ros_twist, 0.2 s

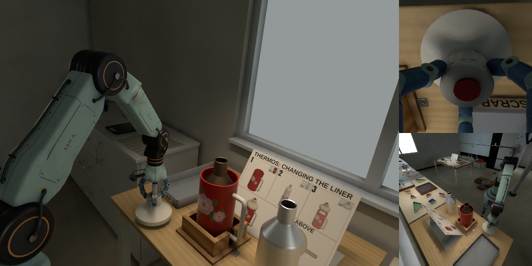R 455 37 95, -1 0 -100, 76 65 -1, 50, tips 0 -32 146, 30 17 146, -28 16 145. Camera -229 -529 700, 82 46 -35, 52 -85 7

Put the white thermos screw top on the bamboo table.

twist: {linear: {x: -0.004, y: 0.002, z: -0.059}, angular: {x: 0.01, y: -0.03, z: -0.03}}
gripper: {position: 0.035}
thumb: {thumb_x: 0.000, thumb_y: 0.000, thumb_z: 0.000}
index: {index_x: 0.000, index_y: 0.000, index_z: 0.000}
middle: {middle_x: 0.000, middle_y: 0.000, middle_z: 0.000}
